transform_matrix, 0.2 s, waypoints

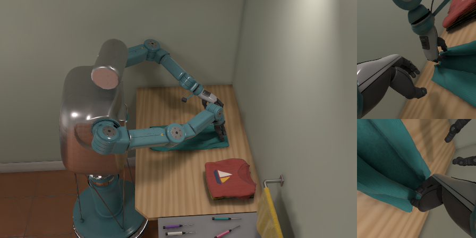R 652 3 799, 26 -47 -84, 29 87 -39, 0, tips 16 42 122, 20 57 124, 5 57 123. L 625 150 872, 31 1 -95, -82 50 -27, 43, tips 15 -18 124, 21 -76 126, 4 -76 125. Base. Camera 221 -1229 2220, 11 70 -71, 99 -14 2
right matrix: -0.920 0.294 0.259 0.652 0.146 0.871 -0.470 0.003 -0.364 -0.394 -0.844 0.799; gripper: 0.000; thumb: 0.016 0.042 0.122; index: 0.020 0.057 0.124; middle: 0.005 0.057 0.123
left matrix: -0.478 -0.822 0.311 0.625 -0.863 0.504 0.006 0.150 -0.162 -0.265 -0.951 0.872; gripper: 0.043; thumb: 0.015 -0.018 0.124; index: 0.021 -0.076 0.126; middle: 0.004 -0.076 0.125
base: 0.000 0.000 0.000

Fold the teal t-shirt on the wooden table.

right matrix: -0.920 0.293 0.261 0.653 0.145 0.873 -0.466 0.005 -0.364 -0.391 -0.845 0.799; gripper: 0.001; thumb: 0.015 0.036 0.123; index: 0.021 0.060 0.124; middle: 0.004 0.062 0.125
left matrix: -0.478 -0.822 0.310 0.625 -0.863 0.505 0.006 0.151 -0.162 -0.265 -0.951 0.872; thumb: 0.015 -0.019 0.124; middle: 0.004 -0.075 0.125
